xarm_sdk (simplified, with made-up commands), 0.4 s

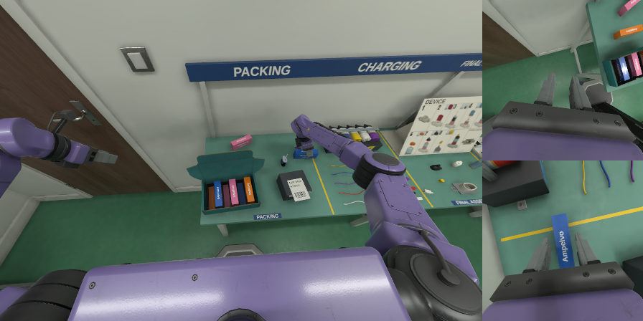R 607 -393 57, -1 -45 -89, -100 4 0, 48. L 447 417 303, 39 -18 -91, -42 -91 0, 30. Base. Camera 120 -4 742, 54 -3 -84, -6 -100 0
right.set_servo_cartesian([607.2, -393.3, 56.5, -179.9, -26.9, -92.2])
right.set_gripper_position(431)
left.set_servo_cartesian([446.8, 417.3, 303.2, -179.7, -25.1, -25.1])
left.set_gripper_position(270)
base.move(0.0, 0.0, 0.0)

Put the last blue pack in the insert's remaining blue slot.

right.set_servo_cartesian([604.5, -392.0, 73.4, -179.9, -26.9, -90.9])
right.set_gripper_position(228)
left.set_servo_cartesian([446.8, 417.5, 303.2, -179.7, -25.1, -25.1])
base.move(-0.1, 0.0, 0.0)
